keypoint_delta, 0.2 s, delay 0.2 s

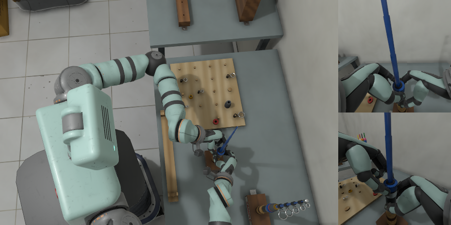R 180 1154 257, -34 71 62, 88 0 48, 20, tips 13 23 104, 18 55 105, 3 55 106. L 177 1108 262, 34 82 -46, -80 0 -60, 15, tips 13 -20 105, 12 -59 106, 6 -36 63. Base. Camera 1305, 0 94 34, 100 0 0

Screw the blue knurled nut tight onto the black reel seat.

R500500500513500507487500493t500511497i499493498m499496498 L503500501508501507484501488t502490498i502511497m500500497
